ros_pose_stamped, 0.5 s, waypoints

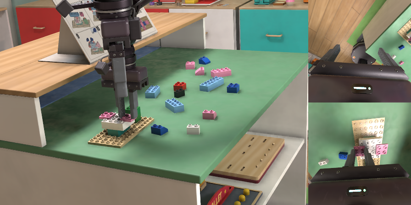R 570 -28 63, 0 0 -100, 96 -27 0, 25. L 491 283 247, 0 0 -100, 26 -97 0, 110. Base. Camera 241 1167 519, 20 -92 -33, -98 -18 -8
right_pose: {position: {x: 0.5699, y: -0.0281, z: 0.0633}, orientation: {x: 0.796, y: 0.606, z: 0.002, w: 0.001}}
right_gripper: {position: 0.0246}
left_pose: {position: {x: 0.4915, y: 0.2828, z: 0.2466}, orientation: {x: 0.992, y: 0.130, z: 0.002, w: 0.002}}
left_gripper: {position: 0.1100}
base: {forward: 0.0000, left: 0.0000, turn_left: 0.000}

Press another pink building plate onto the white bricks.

right_pose: {position: {x: 0.5703, y: -0.0286, z: 0.0622}, orientation: {x: 0.796, y: 0.606, z: -0.002, w: -0.001}}
right_gripper: {position: 0.0396}
left_pose: {position: {x: 0.4923, y: 0.2830, z: 0.2462}, orientation: {x: 0.992, y: 0.130, z: 0.002, w: 0.002}}
base: {forward: 0.0000, left: -0.0002, turn_left: 0.000}
